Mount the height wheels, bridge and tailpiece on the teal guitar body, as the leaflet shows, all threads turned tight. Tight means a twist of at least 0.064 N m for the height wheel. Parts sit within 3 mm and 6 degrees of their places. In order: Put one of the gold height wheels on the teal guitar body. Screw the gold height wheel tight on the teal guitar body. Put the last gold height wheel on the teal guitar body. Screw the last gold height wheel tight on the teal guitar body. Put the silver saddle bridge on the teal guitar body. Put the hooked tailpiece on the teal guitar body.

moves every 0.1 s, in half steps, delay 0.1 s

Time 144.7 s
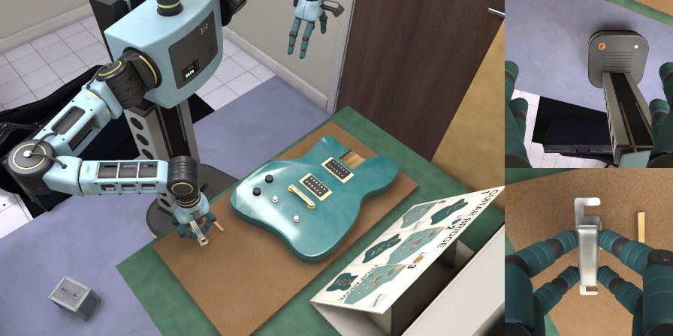C553 R468728384499600500586501550013t519485630i519514631m481514631r481485631e395664381 L540677504500600500448500415112t519566631i519434631m481434631r481566631e536636579

R630472532500488498500
R634486534500486498500
R638494535500484498500
R640498535500484498500
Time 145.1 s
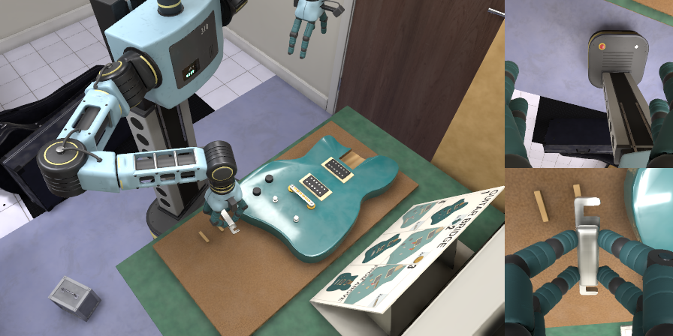C553 R489724389499600500583501556013t519485630i519514631m481514631r481485631e418656377 L540677504500600500448500415112t519566631i519434631m481434631r481566631e536636579

R638500535500484498500
R624510533500486498500
R605522528499488496500
R569532519499492496500
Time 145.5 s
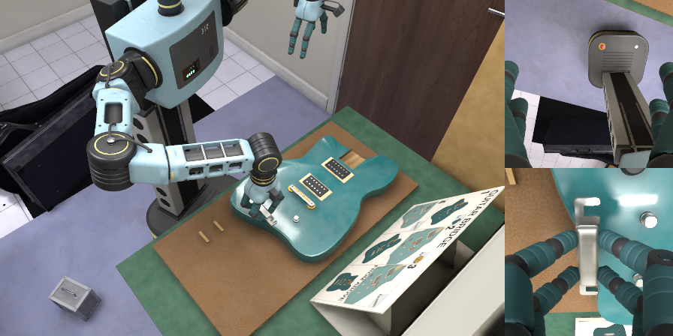C553 R511724394498600500578502563013t519485630i519514631m481514631r481485631e440655380 L540677504500600500448500415112t519566631i519434631m481434631r481566631e536637579

R535536507
R510526501
hold
hold
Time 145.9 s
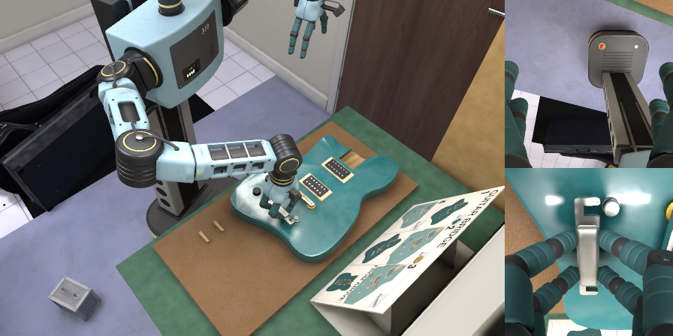C553 R518730396499600500576501565013t519485630i519514631m481514631r481485631e445657381 L540677504500600500448500415112t519566631i519434631m481434631r481566631e536637579

hold
hold
R503506504500498498500
R505510507
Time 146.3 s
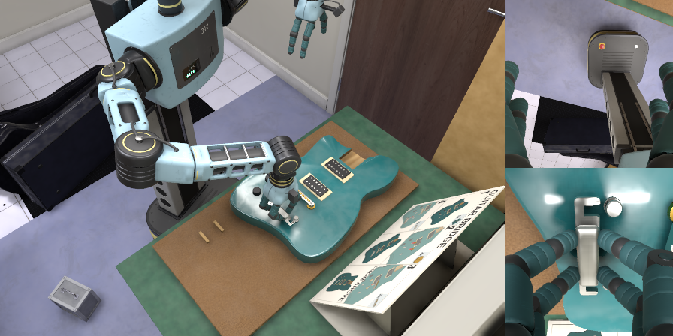C553 R518730396500600499576501565013t519485630i519514631m481514631r481485631e445657381 L540677504500600500448500415112t519566631i519434631m481434631r481566631e536637579

R507510509
R507508507
R505504505
R503502504
